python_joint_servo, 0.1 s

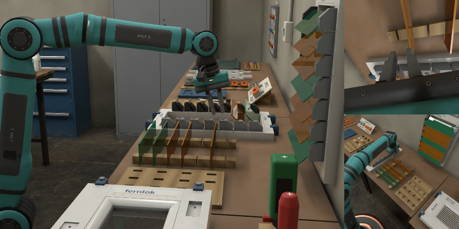R joints -1 4 94 -4 69 -71, 749 -2 128, 22 -6 -97, -93 29 -23, 20. Base. Camera 392 -1343 483, 14 96 -26, 99 -15 -1
arm.servo_j([-0.019, 0.071, 1.639, -0.072, 1.209, -1.232])
arm.gripper.move(0.020)
base.move(0.000, 0.000, 0.000)

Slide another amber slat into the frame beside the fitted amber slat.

arm.servo_j([0.084, 0.093, 1.596, -0.020, 1.380, -1.351])
